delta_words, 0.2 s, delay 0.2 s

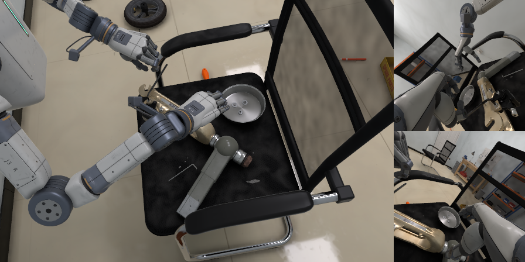R -32 694 438, 12 96 27, 65 -28 71, 88, tips 15 -5 124, 21 99 125, 4 99 125, -12 99 122, -28 99 105. L -171 675 580, 46 88 -7, -76 44 49, 10, tips 18 -29 106, 18 -65 108, 6 -43 74, -10 -40 66, -21 -39 59. Camera 1312, -6 87 49, 100 7 0

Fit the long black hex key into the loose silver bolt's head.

R right 8 down 41 away 19 tipnear 4 ccw 6 tipright 3 close 1t500500500i500500500m500500500r500500500l500500500 L left 3 down 8 away 15 tipnear 12 tipleft 5t500501500i500500499m500500500r500500500l500500500
